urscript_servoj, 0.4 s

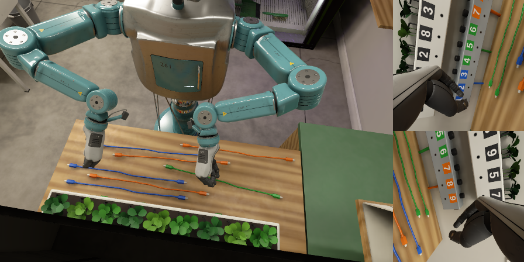R joints 112 42 -108 118 46 -85 56, 538 -227 231, 17 -52 -84, 96 27 4, 2, tips 16 34 123, 16 58 124, 6 44 73. L joints 114 35 -109 116 49 -85 59, 541 195 235, 18 51 -84, -96 27 -4, 1, tips 16 -34 123, 16 -58 124, 6 -44 73. Torso joints 304. Base. Camera 742 136 975, -44 -3 -90, -14 99 3
servoj([1.9552, 0.7268, -1.8873, 2.0609, 0.8029, -1.4769, 0.9798]) # right
rq_move(250) # right
set_thumb([0.016, 0.034, 0.123]) # right
set_index([0.016, 0.058, 0.124]) # right
set_middle([0.006, 0.044, 0.073]) # right
servoj([1.9873, 0.6170, -1.9085, 2.0178, 0.8473, -1.4847, 1.0350]) # left
rq_move(251) # left
set_thumb([0.016, -0.034, 0.123]) # left
set_index([0.016, -0.058, 0.124]) # left
set_middle([0.006, -0.044, 0.073]) # left
set_torso([0.304])
set_base([0.000, 0.000, 0.0000])

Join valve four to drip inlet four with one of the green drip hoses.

servoj([1.7787, 0.5943, -2.0398, 1.8911, 0.5447, -1.3916, 1.0308]) # right
rq_move(238) # right
set_thumb([0.015, 0.031, 0.124]) # right
set_index([0.016, 0.063, 0.125]) # right
set_middle([0.006, 0.044, 0.074]) # right
servoj([1.8070, 0.4920, -2.0717, 1.8509, 0.5859, -1.3965, 1.0862]) # left
rq_move(239) # left
set_thumb([0.015, -0.031, 0.124]) # left
set_index([0.016, -0.062, 0.125]) # left
set_middle([0.006, -0.044, 0.074]) # left
set_base([0.000, 0.000, 0.0001])
